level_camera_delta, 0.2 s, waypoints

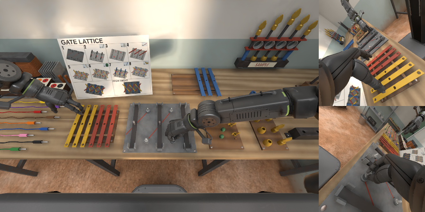R 63 552 219, 0 100 0, -100 0 0, 1, tips 13 34 104, 20 48 106, 5 47 105, -8 34 53, -17 33 48. L -360 449 288, 0 100 0, -100 0 0, 81, tips 13 11 103, 20 -89 104, 5 -90 105, -8 -33 56, -18 -33 50. Base. Head 0 55. Camera 597, 0 82 57, 100 0 0

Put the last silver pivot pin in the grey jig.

R501503499500500500499t500503499i500499500m500499500r500500500l500500500 Lt500500500i500500500r500500501l500500500 B500500500
